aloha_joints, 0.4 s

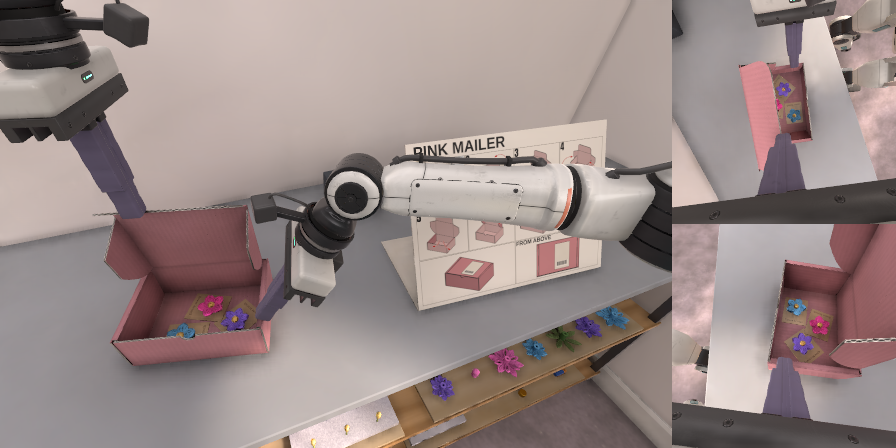R joints 87 19 -93 94 98 -57 -21, 435 93 85, -3 51 -86, 100 6 0, 0. L joints 127 42 -110 91 116 -95 -42, 472 239 264, 1 0 -100, -100 -6 -1, 0. Torso joints 301. Base. Camera 153 -4 499, 76 -3 -65, -4 -100 0
[2.209, 0.740, -1.921, 1.582, 2.027, -1.664, -0.730, 0.00, 1.516, 0.334, -1.626, 1.648, 1.702, -0.992, -0.373, 0.00, 0.301, 0.000, 0.000, 0.000]

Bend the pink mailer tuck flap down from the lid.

[2.168, 0.810, -1.935, 1.737, 1.982, -1.592, -0.656, 0.00, 1.512, 0.326, -1.635, 1.637, 1.696, -0.995, -0.372, 0.00, 0.301, 0.000, 0.000, 0.000]
